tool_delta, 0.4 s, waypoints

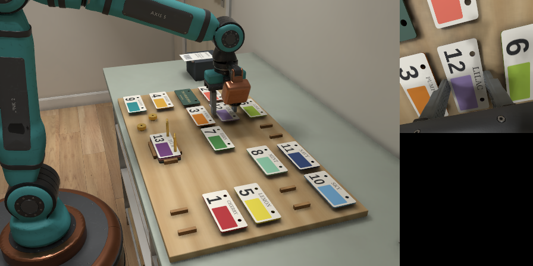R 69 527 1085, 0 100 0, 95 0 30, 54. Camera 565, 0 49 87, 100 0 0

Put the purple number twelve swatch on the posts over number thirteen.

R480462450499499499490
